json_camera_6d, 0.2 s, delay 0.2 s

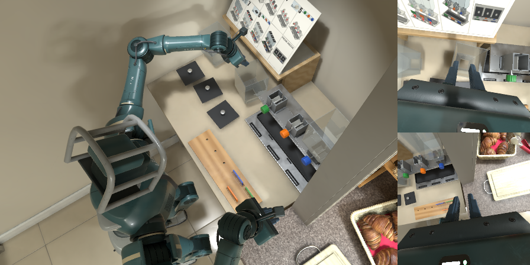R 205 235 919, 59 7 81, 49 76 -43, 20. L 188 -300 1353, 55 15 82, 39 83 -41, 26. Base. Camera 1392, -11 -42 -90
{"right": {"position": [0.205, 0.235, 0.919], "rotation": [0.643, -0.647, -0.410, 0.493, 0.759, -0.426], "gripper": 0.020}, "left": {"position": [0.188, -0.300, 1.353], "rotation": [0.738, -0.544, -0.399, 0.388, 0.826, -0.409], "gripper": 0.026}, "base": [0.000, 0.000, 0.000]}

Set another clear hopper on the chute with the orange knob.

{"right": {"position": [0.205, 0.236, 0.919], "rotation": [0.643, -0.647, -0.410, 0.492, 0.759, -0.427], "gripper": 0.020}, "left": {"position": [0.177, -0.310, 1.408], "rotation": [0.759, -0.518, -0.394, 0.353, 0.837, -0.418], "gripper": 0.026}, "base": [0.000, 0.000, 0.000]}
